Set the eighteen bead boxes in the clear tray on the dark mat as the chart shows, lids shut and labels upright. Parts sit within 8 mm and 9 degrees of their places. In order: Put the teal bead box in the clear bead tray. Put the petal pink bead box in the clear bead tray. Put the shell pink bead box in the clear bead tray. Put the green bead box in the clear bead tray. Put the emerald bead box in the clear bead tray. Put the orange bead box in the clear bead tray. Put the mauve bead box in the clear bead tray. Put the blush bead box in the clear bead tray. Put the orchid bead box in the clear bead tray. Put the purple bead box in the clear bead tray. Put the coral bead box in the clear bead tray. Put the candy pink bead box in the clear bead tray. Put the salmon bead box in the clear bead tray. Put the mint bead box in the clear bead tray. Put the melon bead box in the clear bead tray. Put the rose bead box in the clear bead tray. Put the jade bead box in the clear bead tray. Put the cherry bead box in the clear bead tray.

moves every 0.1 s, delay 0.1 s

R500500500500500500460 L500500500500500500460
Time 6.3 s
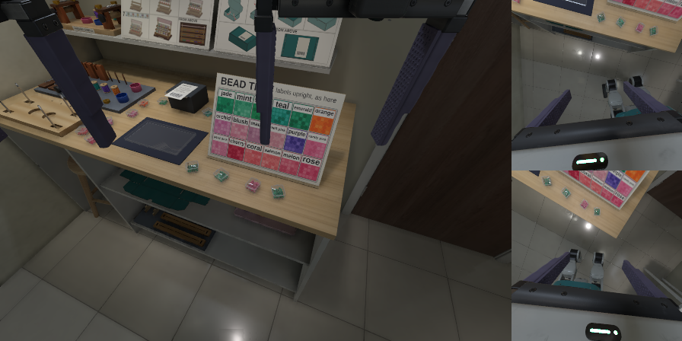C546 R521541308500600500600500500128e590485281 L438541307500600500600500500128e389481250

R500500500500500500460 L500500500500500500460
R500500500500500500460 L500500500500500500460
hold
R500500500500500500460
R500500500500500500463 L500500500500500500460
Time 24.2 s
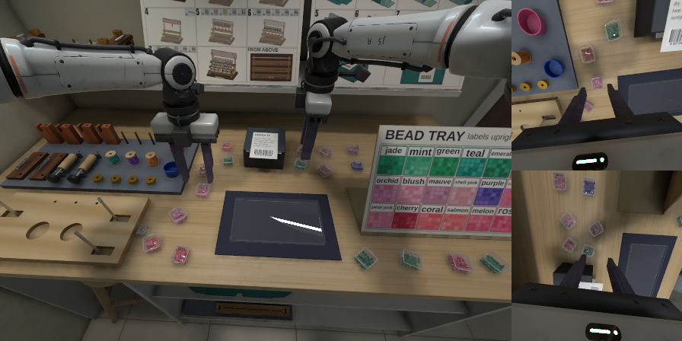C546 R535602371500600499473499404051e568519305 L464605346500600491600500498051e413520300

R501516511501515500500
R500507505
R500502502501502500500
hold
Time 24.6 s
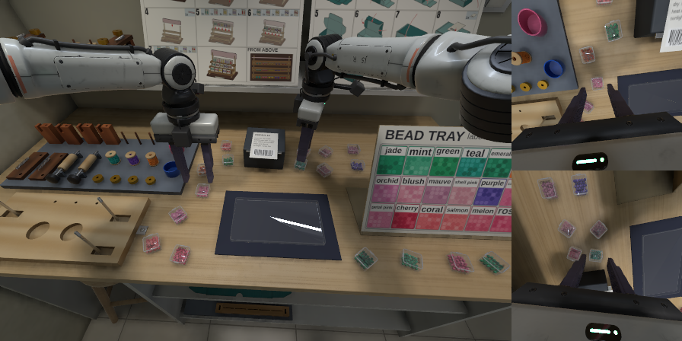C546 R535605373500600500463500407051e565523306 L464605346500600491600500498051e413520300

hold
R500507501500499500500
R499515502
R498519502500498500500
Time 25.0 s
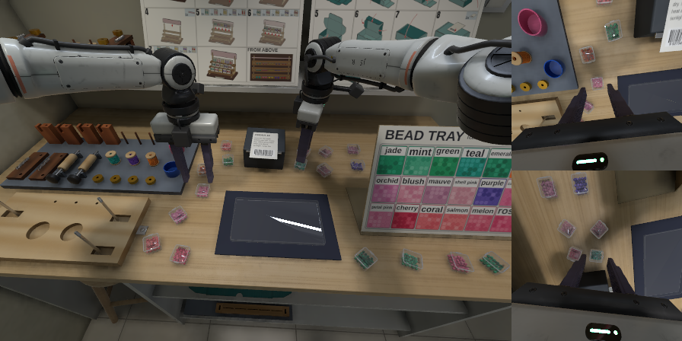C546 R534608373500600499464499407051e564525306 L464605346500600491600500498051e413520300

R499518501
R500515501
R500511501
R500506500
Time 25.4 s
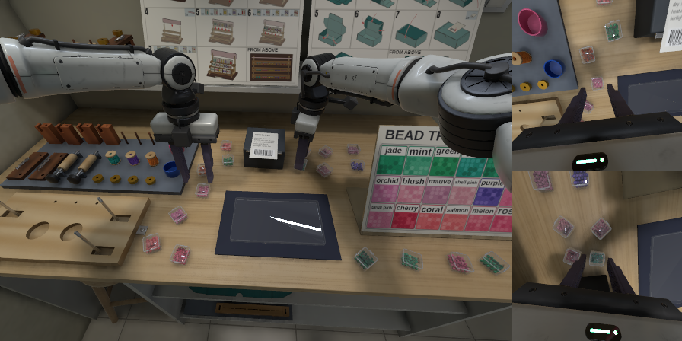C546 R534615373500600500465500406051e563530307 L464605346500600491600500498051e413520300

R500503500501500500482
hold
hold
hold
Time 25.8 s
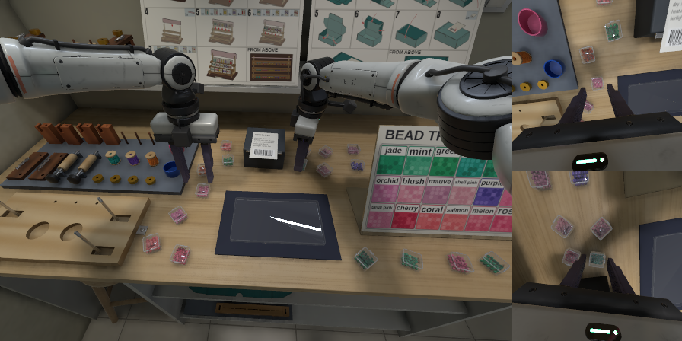C546 R534615373500600500465500406037e564530307 L464605346500600491600500498051e413520300

hold
hold
R500499500500500500493
R500494500500500500504
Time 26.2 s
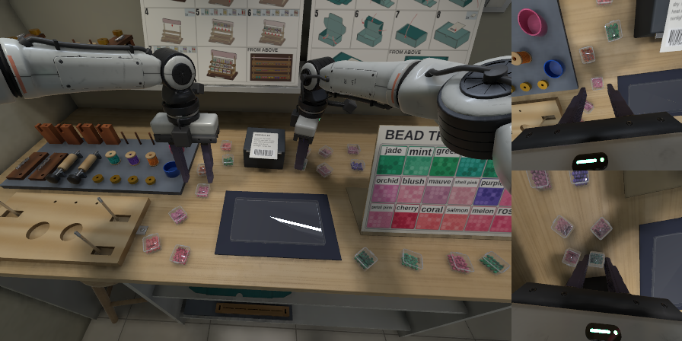C546 R534615373500600500465500406038e564529307 L464605346500600491600500498051e413520300

R500487498
R500477494500498500500
R499469488499497500500
R497470478499496500500
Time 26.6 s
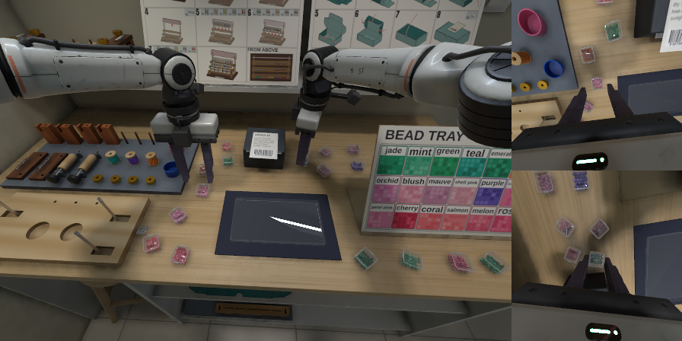C546 R534604370500600501468500405038e568522305 L464605346500600491600500498051e413520300

R495477467499494500500
R491486457499491500500
R485494451499489500500
R478502450499488500500
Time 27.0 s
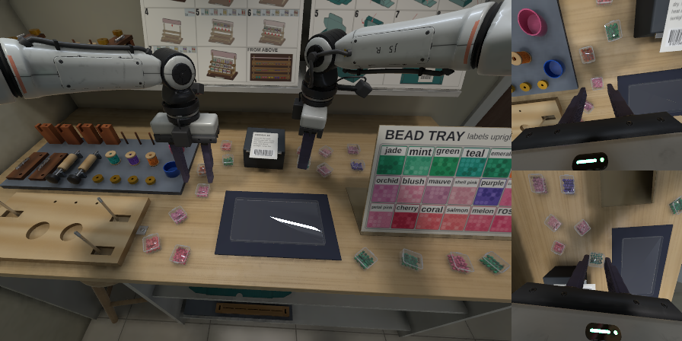C546 R529599350500600501482501402038e579509300 L464605346500600491600500498051e413520300

R474508453499488500500
R476513461499490500500
R480516470499493500500
R487515481499496501500
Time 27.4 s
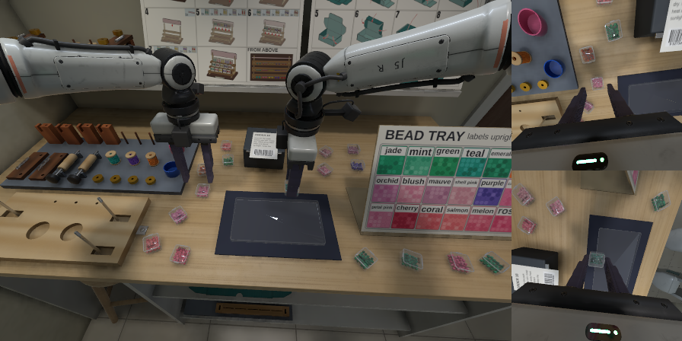C546 R519605335501600500496500400038e578507300 L464605346500600491600500498051e413520300

R493512490
R498506496
R500502499
hold
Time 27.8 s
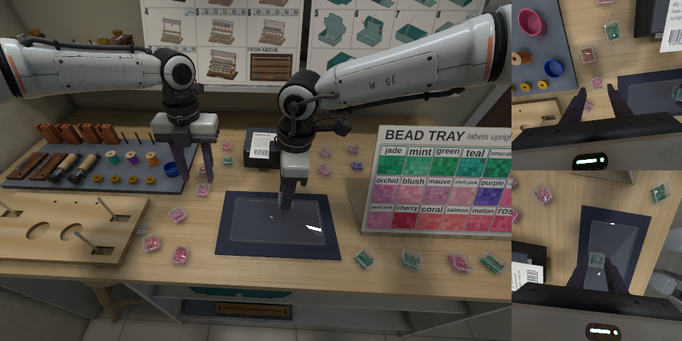C546 R518607333500600500496500400038e578508300 L464605346500600491600500498051e413520300

hold
hold
R499505501 L501507500
R498511501 L501514500
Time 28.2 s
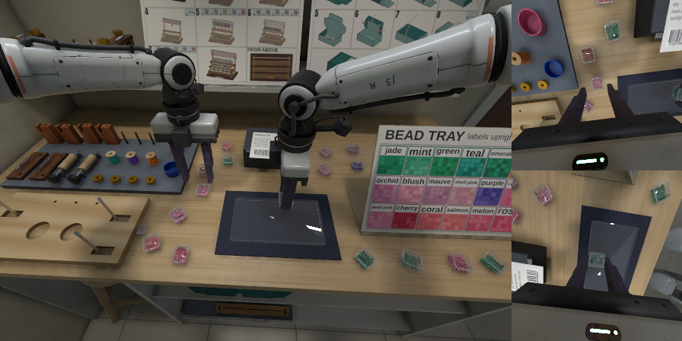C546 R518609333500600500496500400038e578508300 L464607346500600491600500498051e413520300

R498512501 L501518500
R500510501 L501517500
R500508501501499500500 L501514500e503504502
R500506502 L500511499
